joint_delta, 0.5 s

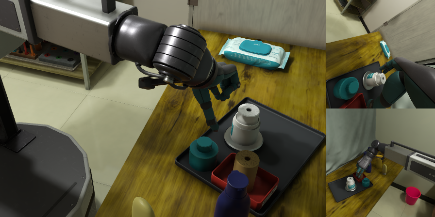R joints 1 90 148 42 -83 -116, 706 117 141, 36 11 -93, -26 97 1, 83, tips 15 -2 122, 24 96 121, 6 97 123, -8 31 77, -18 32 69. Torso joints 488. Base. Camera 908 -462 651, -38 66 -65, 87 50 0

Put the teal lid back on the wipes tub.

R514473531455416553501t500500500i500500500m500500500r500500500l500500502 B500500500
